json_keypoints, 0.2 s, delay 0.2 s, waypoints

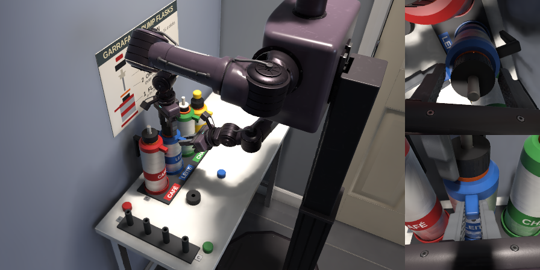R 419 14 178, 87 4 -48, 4 -100 -1, 17. L 482 19 225, 0 0 -100, 90 -43 0, 69. Base. Camera -117 863 1111, 35 -65 -67, -88 -47 0
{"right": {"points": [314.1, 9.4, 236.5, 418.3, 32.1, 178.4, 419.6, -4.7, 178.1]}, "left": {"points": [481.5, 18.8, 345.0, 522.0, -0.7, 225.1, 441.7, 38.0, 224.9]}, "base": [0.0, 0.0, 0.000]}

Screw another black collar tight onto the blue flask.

{"right": {"points": [314.8, 11.1, 236.4, 418.8, 48.5, 178.0, 420.6, -21.4, 178.4]}, "left": {"points": [482.1, 19.0, 345.0, 522.1, -1.0, 225.1, 442.0, 38.0, 224.9]}, "base": [0.3, -0.3, 0.000]}
